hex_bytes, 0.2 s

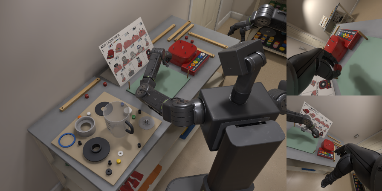R 458 765 1072, 0 100 0, -48 0 88, 81, tips 13 -10 103, 18 89 104, 3 90 105, -11 90 102, -24 88 86. L 130 1086 1272, -10 96 27, -68 13 -72, 15, tips 12 -25 104, 20 -53 105, 5 -53 105, -8 -36 47, -18 -35 43. Base. Camera 2051, -1 74 67, 100 1 0

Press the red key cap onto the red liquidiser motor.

7FB7FF8018008008000008008008008008008008008008008008008008008008009846218387DA7F678BFF1800800800800800800800800800800800800800800800800800800
